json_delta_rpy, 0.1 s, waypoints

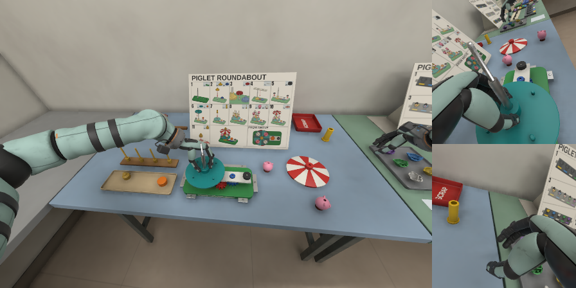R 696 -433 84, 20 34 -92, 87 -50 0, 33, tips 12 17 104, 20 62 105, 5 62 105. L 538 134 79, -29 -25 -92, -62 78 -2, 22, tips 13 -22 104, 20 -57 106, 5 -57 105. Base. Head 11 26. Camera 230 17 468, 72 17 -67, 18 -98 -5

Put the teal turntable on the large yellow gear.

{"right": {"position": {"x": -0.1, "y": 0.3, "z": 0.2}, "rotation": {"roll": -0.1, "pitch": 0.1, "yaw": 0.1}, "thumb": {"thumb_x": -0.7, "thumb_y": -0.2, "thumb_z": 0.3}, "index": {"index_x": 0.2, "index_y": 0.6, "index_z": -0.3}, "middle": {"middle_x": 0.0, "middle_y": 0.1, "middle_z": 0.0}}, "left": {"position": {"x": 0.1, "y": -0.1, "z": -2.2}, "rotation": {"roll": 0.1, "pitch": -0.1, "yaw": 0.0}, "grip": 0.09, "thumb": {"thumb_x": 1.0, "thumb_y": -17.5, "thumb_z": -5.5}, "index": {"index_x": -1.5, "index_y": 10.1, "index_z": -3.2}, "middle": {"middle_x": 0.0, "middle_y": 8.0, "middle_z": -3.0}}, "base": {"forward": 0.1, "left": -0.9, "turn_left": 0.0}}
